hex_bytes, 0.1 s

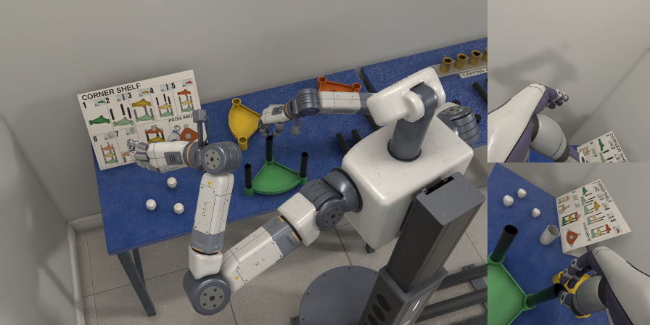R 42 1441 1159, -7 99 8, -97 -8 23, 9, tips 15 35 124, 23 59 126, 6 59 126, -10 40 66, -21 39 59. L -254 1015 814, -39 45 81, 91 3 42, 96, tips 15 12 123, 21 -106 124, 4 -106 125, -13 -107 122, -28 -104 102. Base. Camera 1632, -3 81 58, 100 3 0

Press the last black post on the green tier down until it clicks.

7FC7EF861800800800E76800800800800800800800800800800800800800800800800800800800800800000800800800800800800800800800800800800800800800800800800
